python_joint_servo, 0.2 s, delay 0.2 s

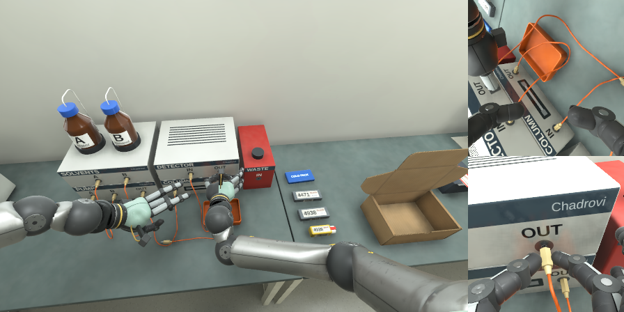R joints 29 11 -83 84 66 -50 115, 615 -4 144, 91 -5 -40, -6 -100 0, 8, tips 0 -13 143, 23 77 145, 0 13 147, -23 78 145. L joints 64 71 -97 122 -24 -9 64, 460 162 182, 33 -59 -73, -36 64 -68, 40, tips 0 30 129, 23 -103 129, 0 -28 131, -23 -102 129. Torso joints 854. Base. Camera 133 -5 798, 66 -6 -75, -10 -100 0
right.servo_j([0.512, 0.190, -1.440, 1.459, 1.148, -0.874, 2.010])
right.gripper.move(0.008)
right.move_thumb(0.000, -0.013, 0.143)
right.move_index(0.023, 0.077, 0.145)
right.move_middle(0.000, 0.013, 0.147)
right.move_ring(-0.023, 0.078, 0.145)
left.servo_j([1.116, 1.234, -1.696, 2.137, -0.427, -0.154, 1.125])
left.gripper.move(0.040)
left.move_thumb(0.000, 0.030, 0.129)
left.move_index(0.023, -0.103, 0.129)
left.move_middle(0.000, -0.028, 0.131)
left.move_ring(-0.023, -0.102, 0.129)
torso.move(0.854)
base.move(0.000, 0.000, 0.000)

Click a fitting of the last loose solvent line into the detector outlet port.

right.servo_j([0.490, 0.196, -1.459, 1.491, 1.206, -0.865, 1.966])
right.gripper.move(0.015)
right.move_thumb(0.000, -0.016, 0.143)
right.move_index(0.023, 0.085, 0.141)
right.move_middle(0.000, 0.017, 0.146)
right.move_ring(-0.023, 0.086, 0.141)
left.move_index(0.023, -0.102, 0.129)
